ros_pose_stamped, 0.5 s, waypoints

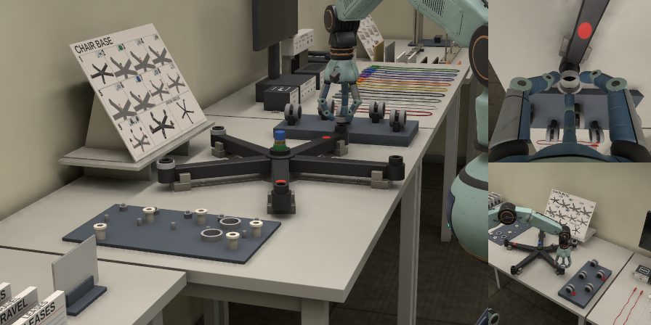R 416 -507 97, -1 1 -100, 88 -47 -1, 36, tips 0 -25 146, 22 13 146, -23 13 146. Base. Camera -81 1537 582, 34 -90 -28, -94 -35 -2
pose: {position: {x: 0.4161, y: -0.5070, z: 0.0972}, orientation: {x: -0.856, y: -0.517, z: 0.000, w: 0.006}}
gripper: {position: 0.0358}
thumb: {thumb_x: 0.0000, thumb_y: -0.0253, thumb_z: 0.1462}
index: {index_x: 0.0222, index_y: 0.0133, index_z: 0.1460}
middle: {middle_x: -0.0231, middle_y: 0.0132, middle_z: 0.1458}
base: {forward: 0.0000, left: 0.0000, turn_left: 0.000}

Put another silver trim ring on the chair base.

pose: {position: {x: 0.4157, y: -0.5022, z: 0.0925}, orientation: {x: -0.856, y: -0.518, z: -0.001, w: 0.005}}
gripper: {position: 0.0215}
thumb: {thumb_x: 0.0000, thumb_y: -0.0184, thumb_z: 0.1437}
index: {index_x: 0.0128, index_y: 0.0077, index_z: 0.1420}
middle: {middle_x: -0.0139, middle_y: 0.0074, middle_z: 0.1423}
base: {forward: 0.0004, left: -0.0004, turn_left: 0.000}
